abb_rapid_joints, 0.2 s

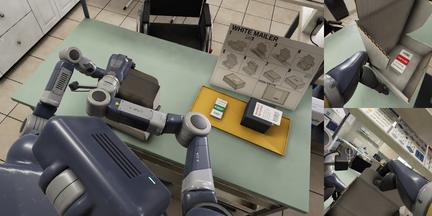R joints -25 81 -73 79 -3 -96 76, 507 222 1119, 67 8 -74, 74 10 67, 0, tips 16 38 124, 19 52 125, 5 49 125, -12 47 122, -27 50 109. L joints 57 58 -52 75 82 -97 -14, 490 288 928, -37 -33 -87, -83 53 16, 96, tips 15 12 123, 20 -107 123, 4 -106 125, -13 -107 121, -27 -101 104. Torso joints 549. Base. Camera 11 -109 1753, 51 17 -84, 37 -93 4
T_ROB_R: MoveAbsJ [-24.9,81.0,-72.7,78.5,-3.1,-95.8,75.7], vmax, fine, tool0;
T_ROB_R: g_MoveTo 0.0;
T_ROB_R: Set_thumb [16.3,38.1,123.9];
T_ROB_R: Set_index [19.2,51.9,125.2];
T_ROB_R: Set_middle [5.0,49.2,124.9];
T_ROB_R: Set_ring [-12.3,47.4,121.6];
T_ROB_R: Set_little [-27.3,50.0,109.3];
T_ROB_L: MoveAbsJ [57.4,57.7,-51.9,74.7,81.8,-96.8,-14.5], vmax, fine, tool0;
T_ROB_L: g_MoveTo 96.0;
T_ROB_L: Set_thumb [14.7,12.3,122.9];
T_ROB_L: Set_index [19.9,-107.0,123.4];
T_ROB_L: Set_middle [3.8,-106.2,125.4];
T_ROB_L: Set_ring [-12.9,-107.0,121.2];
T_ROB_L: Set_little [-26.9,-101.4,103.8];
Set_torso [549.4];
Set_base [0.0,0.0,0.0];

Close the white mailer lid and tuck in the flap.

T_ROB_R: MoveAbsJ [-24.9,79.2,-79.7,80.8,-11.9,-97.5,81.6], vmax, fine, tool0;
T_ROB_R: Set_thumb [18.5,66.3,110.9];
T_ROB_R: Set_index [19.6,36.2,118.2];
T_ROB_R: Set_middle [5.0,42.3,121.3];
T_ROB_R: Set_ring [-11.5,43.6,119.7];
T_ROB_R: Set_little [-27.2,49.4,109.0];
T_ROB_L: MoveAbsJ [57.3,57.8,-51.8,74.7,81.9,-96.9,-14.4], vmax, fine, tool0;
T_ROB_L: Set_thumb [14.7,12.4,123.2];
T_ROB_L: Set_index [21.1,-104.7,124.6];
T_ROB_L: Set_middle [3.8,-106.4,125.3];
T_ROB_L: Set_ring [-12.8,-107.2,121.2];
T_ROB_L: Set_little [-27.7,-104.5,101.9];
Set_torso [548.2];
Set_base [-0.1,0.2,0.0];
